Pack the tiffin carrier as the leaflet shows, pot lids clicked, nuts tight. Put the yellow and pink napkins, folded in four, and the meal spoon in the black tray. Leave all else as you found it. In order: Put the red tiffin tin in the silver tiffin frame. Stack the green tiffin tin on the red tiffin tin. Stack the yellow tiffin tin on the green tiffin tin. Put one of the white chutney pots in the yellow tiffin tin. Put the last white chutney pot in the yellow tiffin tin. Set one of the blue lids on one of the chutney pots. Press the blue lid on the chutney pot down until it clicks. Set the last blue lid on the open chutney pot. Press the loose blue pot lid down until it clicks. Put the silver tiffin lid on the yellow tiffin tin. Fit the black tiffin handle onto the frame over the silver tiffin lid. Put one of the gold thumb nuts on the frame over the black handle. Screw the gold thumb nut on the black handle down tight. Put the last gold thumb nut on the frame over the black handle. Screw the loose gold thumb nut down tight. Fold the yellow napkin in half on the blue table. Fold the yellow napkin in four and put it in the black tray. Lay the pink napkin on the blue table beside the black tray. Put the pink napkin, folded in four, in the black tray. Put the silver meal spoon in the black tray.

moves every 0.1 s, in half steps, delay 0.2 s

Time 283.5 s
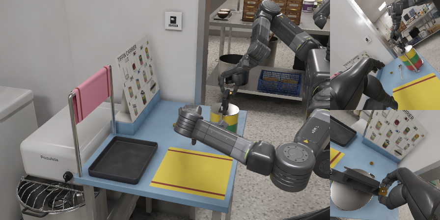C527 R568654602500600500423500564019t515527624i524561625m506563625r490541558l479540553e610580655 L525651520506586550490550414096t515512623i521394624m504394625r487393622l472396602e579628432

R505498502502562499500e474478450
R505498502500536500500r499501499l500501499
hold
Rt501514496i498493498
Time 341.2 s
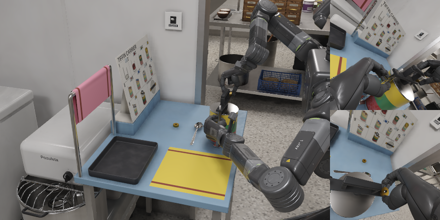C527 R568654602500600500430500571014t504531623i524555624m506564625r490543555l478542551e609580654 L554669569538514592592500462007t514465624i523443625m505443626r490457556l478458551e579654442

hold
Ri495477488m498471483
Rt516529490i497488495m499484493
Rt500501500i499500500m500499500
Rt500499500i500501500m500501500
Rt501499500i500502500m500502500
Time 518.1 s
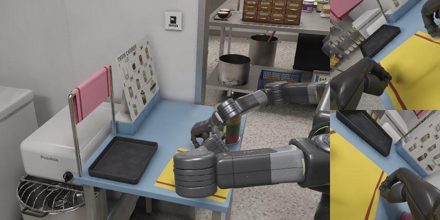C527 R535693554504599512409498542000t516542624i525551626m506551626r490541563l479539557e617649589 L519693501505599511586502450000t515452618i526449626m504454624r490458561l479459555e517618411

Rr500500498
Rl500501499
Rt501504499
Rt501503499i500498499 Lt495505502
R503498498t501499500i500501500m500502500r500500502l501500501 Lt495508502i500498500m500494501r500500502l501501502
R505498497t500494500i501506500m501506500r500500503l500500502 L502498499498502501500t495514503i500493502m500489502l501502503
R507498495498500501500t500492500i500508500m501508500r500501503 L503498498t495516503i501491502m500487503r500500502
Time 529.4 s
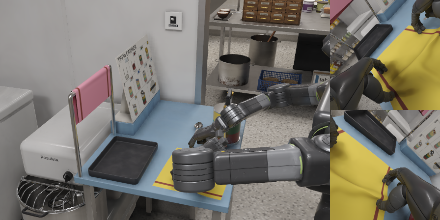C527 R537699551501600505408499540050t515514624i524579625m506579626r490540566l478539560e620652590 L519699502501600504580501441060t515490625i524416625m506415625r491460566l479461560e516619416

hold
Rt500505500i500498500m500498499 L503502498t500496500i500502500m500502500
R504504499t501513499i500494500m500494499r500501498l501500498 Lt500487499i499506500m500506499r500500498l500500498
R506504498t501521497i499490499m500490498r500500497 L505502497t501479497i499510499m500510498r500500497
R508504497t502522496i499489499m500489498r500500497l501500497 L505502497t501477496i499511499m500511498l501500497
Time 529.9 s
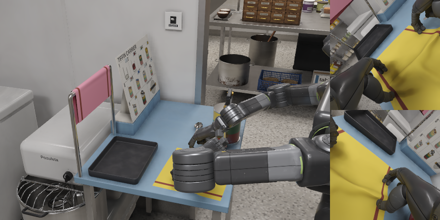C527 R537699551501600504408499540048t515516624i524579625m506578625r490540566l478539560e620652590 L520699502501600504580501441058t515489624i524417625m506416625r491460566l479461560e516619416

Rt501516496i499489498m500490498r500500497l501500497 L507502495t500505501i501500500m500500501r499500502l500500501
R508502497t500506498i500493499m500495499 L507500495t499511503i501498501m500499502r500500502
R508502497t499497501i500498500m500500501r500500499l501500500 L507500495t499512502r500500502
R508500497501500502500t499488504i501503502m500504502r500500502l500500502 L507502495t500504500i500502500m500502500r500500501
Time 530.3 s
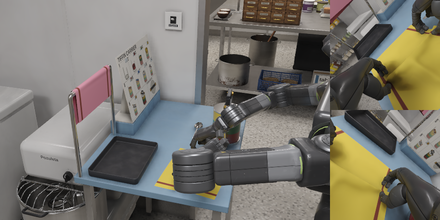C527 R537699551501600504408499540012t517539620i523566624m506566623r490540562l479539556e621652590 L520699502501600504580501441035t515474623i523425625m506425624r490460565l479461558e516620416

R506500498t499485504i501506502m500506502r500500504 L507502495t500502500m500502500
R506502498t499489503i501504502m500503502 L507502495t500499500i500503500m500503500
R506502498i501503501m500501501l500500502 L507502495t500496500
R506504498t500497501i501500500m500498500r500500501 L507502495t501488498i499506499m500505499r500499498l501500498
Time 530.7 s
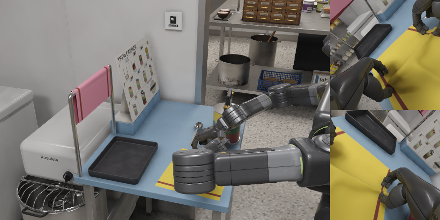C527 R538699550500600505408498540024t515529623i523568625m506570625r490540564l479539558e621652590 L521699501501600504580501441040t515480624i524425625m506425625r490460566l478461559e516620415

R508504497t500504499i500498499 L507502495t502480496i499510498m500509498r500500497
R508504497t501510498i499494499m500495499r500500498l500500499 L505502497t502480495i499510498m500510497l501500497
R509504499t502516495i499491498m500493497r500500497l500500497 L505500497t501486496i499508498m500508498r500500497
Rt502518495i499491498m499492497l501500497 L505498497t500492498i500507499m500506499r500500497l500500498
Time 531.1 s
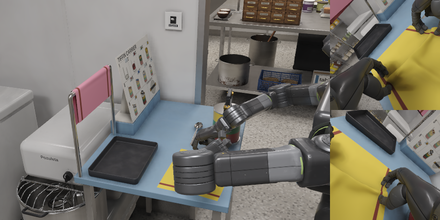C527 R539699550500600505408498540024t515529623i524568625m506568625r490540566l479539559e622652590 L522699500501600504580501441018t516465622i523433624m506433624r490460564l479460557e516620415

R506502498t501513496i499493498m499494498r500500497 L505498497t500495499i500506499m500505499r500500497l500500498
R506500498i499495499m500496499r500500497l501501498 L505498497501500502500r500500497l500500498
R506500498m500497500l500500498 Lt500501502i500501501m500501501l500499498
Rt500499501i500498500m500499500r500500497l500500498 Lt499504502i500500501r500499497l500499498
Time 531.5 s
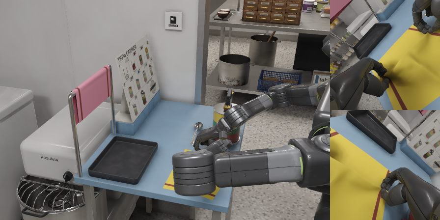C527 R540700549500600505408498540000t517547619i523558623m506560622r491540562l479539556e622652590 L523700500501600504580501441000t517454619i523441623m506441622r490460560l479460555e517621415

Rt500496503i501500501m500501502l500500498 Lt499506503i500499501m500499502l500499498
Rt499494503i501501501m500502502r499501497l500501498 L502498499t499506502
R502500499t499494503m500502502l500501498 Lt499505502m500499501r499498500
Rt499495502i500502501r499502499l500501499 Lt500504501i501499501r499499501l500500501
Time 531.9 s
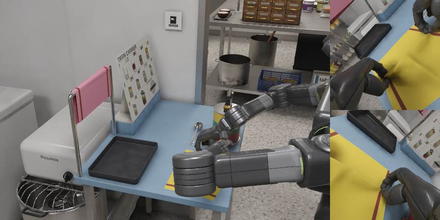C527 R540699549500600505408498540000t516545621i523557623m506559623r491540559l479540553e622652590 L523700500501600504580502441003t516459621i523441624m506441623r490459557l478459552e517621414

Rt500496502r500501501l500500501 Lt500503501i501499501m500498501r500500502l500501502
Rt500496501r500501502l500500502 Lt500503501i500499501r500501503l501501503
Rt500496501r500500503l500499503 Lt500503501r500500503l501501503
Rr500500503 Lr500500503
Rt500501500i500499500m500499499 Lt500497500i500501500m500502500l500500502
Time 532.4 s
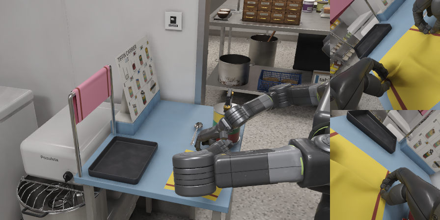C527 R540699549500600505408498540003t515541622i523558624m506560624r490542559l478541554e622652590 L523699500501600504580502441009t515463623i523440625m506439624r490459560l479460554e517621414

Rt501507498i500496499m500496498r499500500l501500500 Lt501491498i500504499m500504499r500500499l500499500
Rt501511497i500495499m500494498r500501497l501501498 L502500499t501486496i499506498m500507498r500500497l500499498
R502500499t501509497 Lt501488496i499506498m500506498
Rt501507497i499497499l500501498 Li499505499m500505499r500499497l500499498
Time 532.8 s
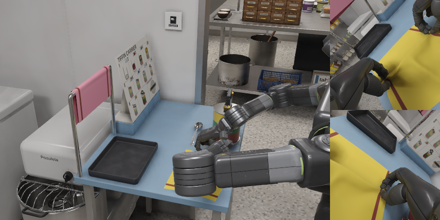C527 R540699549500600505408498540000t516544621i523556623m506558623r490541561l478540555e622652590 L523699500501600504580502441002t516458622i523442624m506442624r490459561l478460556e517621414

Ri499496499m500497499r500501497l500501498 Lt501492497r500499497l500499498
Ll500499498
Rt501506498l500501498 Lt501491496i500506498m499504498r500499498l500499498
Lm499505498
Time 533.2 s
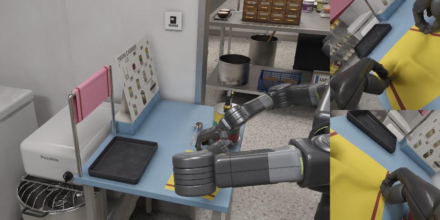C527 R540699549500600505408498540000t516547621i523555624m506555623r490543557l478541552e622652590 L523699500501600504580502441000t516456622i523443625m506445624r490458558l478459553e517621414

Ri499495499
Rt501507497
Lt500491497
Rm500497499 L503498500i498506498
R502498499 L503494500
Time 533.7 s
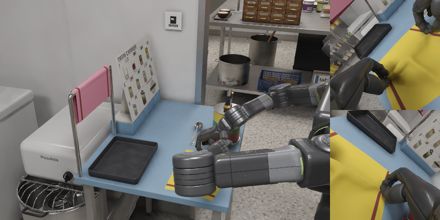C527 R540699549500600505408498540000t515547621i523555624m506554623r490543556l478542551e622652590 L523699500501600504580502441000t517456622i524444625m506446623r490457556l478458551e517621414

R502494499 L502490499t500490496i498507498
R502488499t501508497i500495498 L500486500
R502482499 L502484499
R502480499 L502482499m500504498
R502482499i499495498m500497499 L502482499e501486502
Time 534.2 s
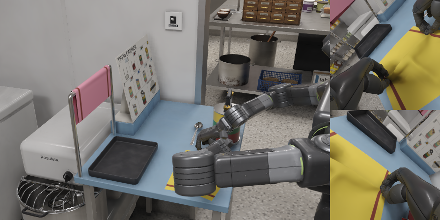C527 R540698549501600505408499540000t515547621i523554624m506554623r490543556l478542551e622652590 L523698500501600504580502441000t516456622i523443625m506446624r490457556l478458551e517619414

R501484502t500494503i500500501m500502502r500497510l501497509 L502484499e500484500
R501486502t500496503i500498501m500499502 L503486500
R502488499 L503490500
R502490499t500500501i500496500m500497501 L500492500
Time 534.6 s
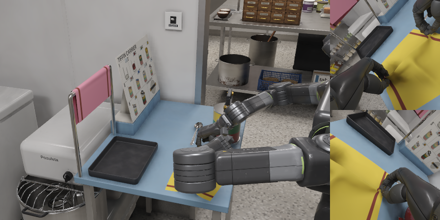C527 R540695549500600505408498540000t515544623i524555625m506555624r490541561l479540555e622650591 L523694499501600504580502441000t516456622i523443625m506446624r490457556l478458551e517617414

Rt500501500i500499500m501500500
Rt501508497i499496498m500497498r500501499l500500499
Rt501515494i498493497m499494496r500500497l500500497
Rt501515494l501500497
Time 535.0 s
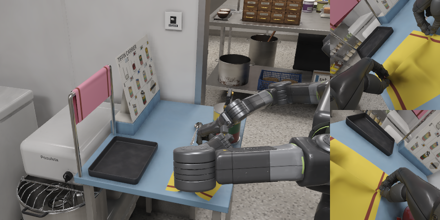C527 R540693549501600505408499540000t515543624i524552625m507553625r490540566l479539560e621650591 L523694500501600504580502441000t516456622i523443625m506446624r490457556l478458551e517616413

R502498499t501511496i498494498m500495498r500500498 L502496499
R502496499t501504499i499498499m500498500r500500501l501500501 L503494500
R500494497t501494501i500504500m501504501r500500502l500500502 L503490500
R500494497500498500500t500490501i500506500m500506501 L503486500
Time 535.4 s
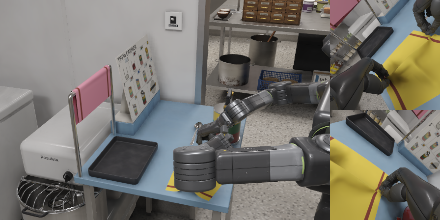C527 R540693549501600505408499540000t515545624i523552625m506553625r490540563l479539557e621650591 L523693500501600504581502441000t516456622i523443625m506446624r490457556l478458551e517616413

R500494497t500492500i500504500m500504500r500500502l500500502 L503484500500502500500
R500492497t500492500i500506500m500505500l500500501 L503484500
R499492496i500503500 L503484500
R499492496498498501500t500494500i500506500m500506500 L501484502
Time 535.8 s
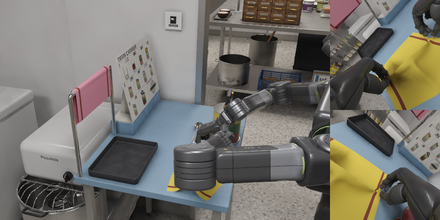C527 R540692549501600505408499539007t515536624i524558625m506558625r490540566l479539560e621649591 L523691500501600504580502440000t516456622i523443625m506446624r490457556l478458551e517615413

R499492498 L501484502
R500492500t500494500i500505500m500505500 L503484500500502500500
R500494497500498500500i500504500m500504500 L503486500
R499494496t500495500i500505500m500505500 L503486500
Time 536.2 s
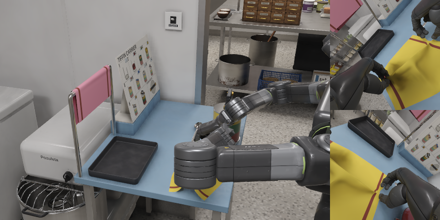C527 R539691549500600504407499538019t515530624i524564625m506564625r490540566l479539560e621649591 L523688500501600504580502440000t516456622i523443625m506446624r490457556l478458551e517613413

R499492496t500496500i500504500m500504500 L503484500
R500492497501498502500t500495500i500505500m500505500 L503484500
R500492497t500495500i500504500m500504500 L503484500501502502500
R500494497t500495500i500505500m500504500 L503484500
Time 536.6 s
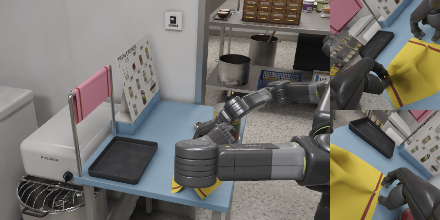C527 R539690548500600504407498537030t515525624i524569625m506570625r490540566l479539560e620648591 L523685500501600504579502439000t516456622i523443625m506446624r490457556l478458551e517612412

R500492497t500496500i500504500m500504500 L503484500
R500494497498498501500t500496500i500504500m500504500 L503484500e501484502
R500494497t500496500i500504500m500504500 L503486500
R500494497t500496500i500504500m500504500 L504486502500502500500
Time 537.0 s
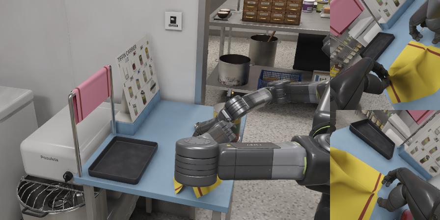C527 R539689547499600504407498536040t515519624i524575625m506575625r490540566l479539560e620648591 L524682501501600504579502439000t516456622i523443625m506446624r490457556l478458551e517610412

Rt500496500i500503500m500503500 L503488500
R500494497m500502500 L502490499
L502494499
R502496499500498500500
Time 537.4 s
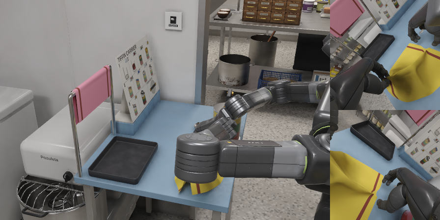C527 R538688547499600504406498535049t514515624i524579625m506579625r490540566l479539560e620648591 L524680501501600504578502438000t516456622i523443625m506446624r490457556l478458551e518608412

hold
R501498502
hold
hold
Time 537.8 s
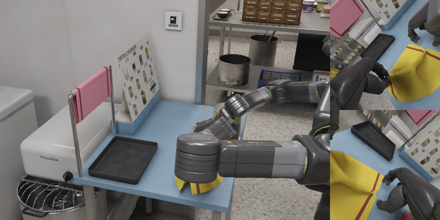C527 R538688547499600504406498535049t514514624i524579625m506579625r490540566l479539560e620647591 L524680501501600504578502438000t516456622i523443625m506446624r490457556l478458551e518608412

hold
R503504490
R503510483
R504516475497498500500
R504518471
R505520472497498500500
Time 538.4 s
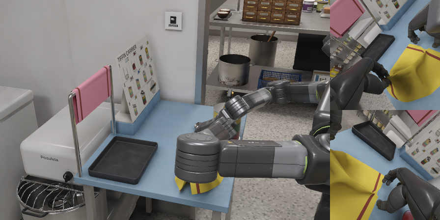C527 R539690545499600504406498534049t514514624i524579625m506579625r490540566l479539560e619649590 L524680501501600504578502438000t516456622i523443625m506446624r490457556l478458551e518608412

R504520478
R504518488
R503516493
R502514499
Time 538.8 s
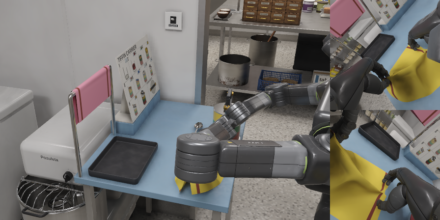C527 R539694540500600502406499533049t514514624i524579625m506579625r490540566l479539560e617652588 L524680501501600504578502438000t516456622i523443625m506446624r490457556l478458551e518608412

R502514499
R502512499
R502510499
R503508500
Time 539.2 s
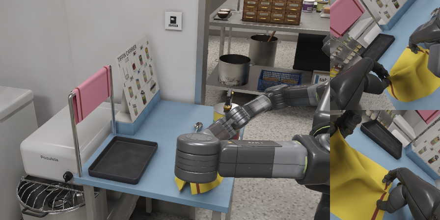C527 R539698539500600502406499533049t514514624i524579625m506579625r490540566l479539560e618653588 L524680501501600504578502438000t516456622i523443625m506446624r490457556l478458551e518608412

R503504500
R503502500
hold
hold
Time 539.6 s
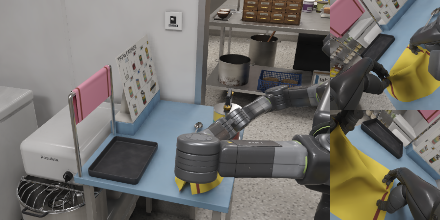C527 R539699539500600502406499533049t515514624i524579625m506579625r490540566l479539560e618654587 L524680501501600504578502438000t516456622i523443625m506446624r490457556l478458551e518608412

R500502500t501498501i500502500m500502500
R498502501t501497501i500503500m500503500
R498502501t501495501i500504500m500504500
R498504501m500502500
R498504501t501494500i500504500m500504500
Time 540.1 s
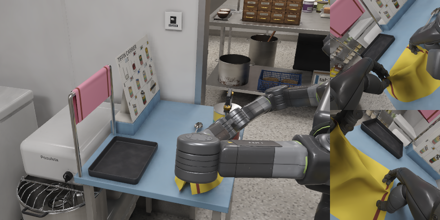C527 R539699539500600502406499533054t515512625i524581625m506581625r490540566l479539560e618653587 L524680501501600504578502438000t516456622i523443625m506446624r490457556l478458551e518608412

R498504501500500500500t502494500m500503500
R500504503t502493499i500504500m500504500
R500502503t502493499m500503500
R500502503t501493499i500504500m500505500
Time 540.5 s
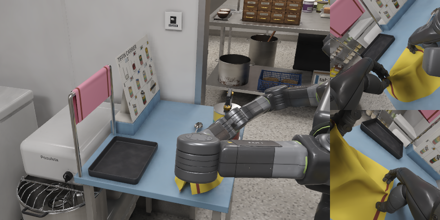C527 R537699540500600502406500533063t515507625i524585625m506585625r490540566l479539560e617653587 L524680501501600504578502438000t516456622i523443625m506446624r490457556l478458551e518608412

R498502501t500497500i500504500
R498502501i500506500m500507500
R498502501t499501501i500505500m500506501
R497502502t499500501i500506500m500507501
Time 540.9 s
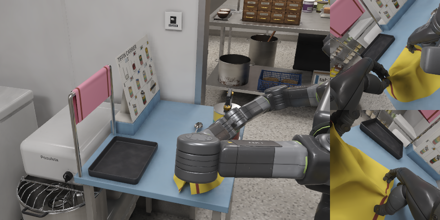C527 R537699540500600502406499533074t516500624i524589625m506589625r490540566l479539560e617653587 L524680501501600504578502438000t516456622i523443625m506446624r490457556l478458551e518608412

R497502502t499500501i500503500m500506501
R497502502t499498500i500502500m500507500
R497502502t500496500i500502500m500508500
R498502504
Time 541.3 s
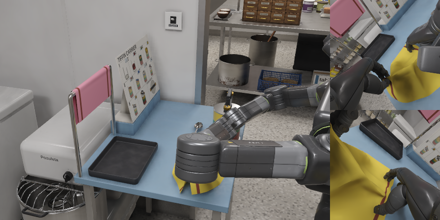C527 R536699540500600502406499533082t515499625i524595625m506596625r490540566l479539560e616653587 L524680501501600504578502438000t516456622i523443625m506446624r490457556l478458551e518608412

R498502504t500495500i500503500m500506500
R498502501
R498502501t500495499i500504500m499504500
R498500501
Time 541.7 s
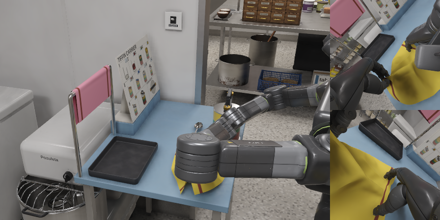C527 R535699541500600502406499533092t515494625i524598625m507603625r490540566l479539560e616653587 L524680501501600504578502438000t516456622i523443625m506446624r490457556l478458551e518608412

R498500501t500495499i500503500m500503500
R498500501
R497500502t500495498i500503499m500503500
R497500502t500499499m500502500
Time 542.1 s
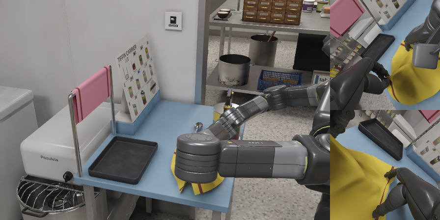C527 R534699541500600502406499533096t515489623i524603625m506607625r490540566l479539560e616653586 L524680501501600504578502438000t516456622i523443625m506446624r490457556l478458551e518608412

R498500501t500501500m500501500
Rm500499501
hold
Rm500498501
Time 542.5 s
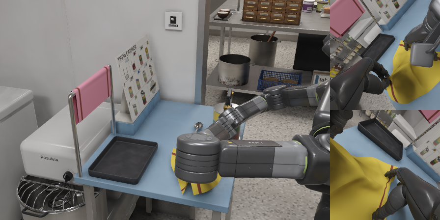C527 R533699541500600502406499533096t515488623i524605624m506609625r490540566l479539560e615653586 L524680501501600504578502438000t516456622i523443625m506446624r490457556l478458551e518608412

Rm500498500
Rm500497500
Rm500497500
Rm500496500
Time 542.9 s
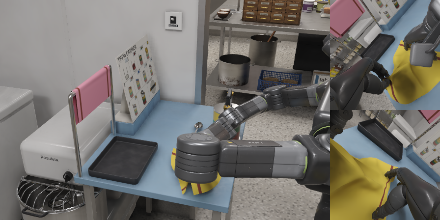C527 R533699541499600502406499533096t515489623i524605624m506608625r490540566l479539560e615653586 L524680501501600504578502438000t516456622i523443625m506446624r490457556l478458551e518608412

hold
Rm500497501
hold
hold
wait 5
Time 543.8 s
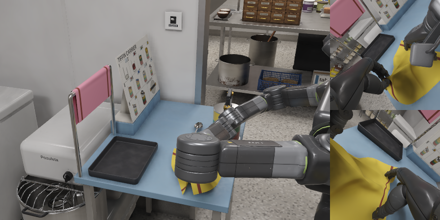C527 R533699541499600502406499533096t515489623i524605624m506606625r490540566l479539560e615653586 L524680501501600504578502438000t516456622i523443625m506446624r490457556l478458551e518608412

hold
hold
Rm501497501
hold
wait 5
